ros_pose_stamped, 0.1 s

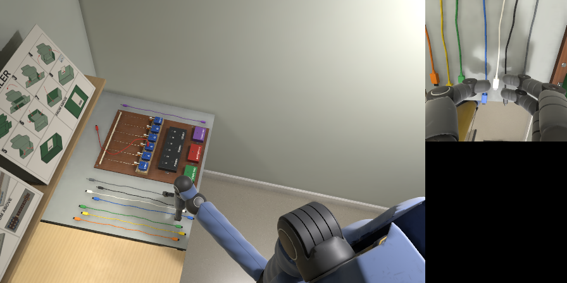R 214 -676 29, -1 0 -100, -58 -82 0, 19, tips 0 -22 158, 15 20 160, -15 20 160. Base. Camera 505 -137 1557, -32 -45 -83, -90 42 12
pose: {position: {x: 0.2144, y: -0.6760, z: 0.0290}, orientation: {x: -0.953, y: 0.302, z: 0.003, w: 0.000}}
gripper: {position: 0.0194}
thumb: {thumb_x: 0.0000, thumb_y: -0.0216, thumb_z: 0.1584}
index: {index_x: 0.0152, index_y: 0.0204, index_z: 0.1598}
middle: {middle_x: -0.0152, middle_y: 0.0201, middle_z: 0.1602}
base: {forward: 0.0000, left: 0.0000, turn_left: 0.000}

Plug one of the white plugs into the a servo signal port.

pose: {position: {x: 0.2159, y: -0.6778, z: 0.0260}, orientation: {x: -0.953, y: 0.304, z: 0.003, w: 0.000}}
gripper: {position: 0.0197}
thumb: {thumb_x: 0.0000, thumb_y: -0.0219, thumb_z: 0.1592}
index: {index_x: 0.0152, index_y: 0.0206, index_z: 0.1597}
middle: {middle_x: -0.0152, middle_y: 0.0205, middle_z: 0.1601}
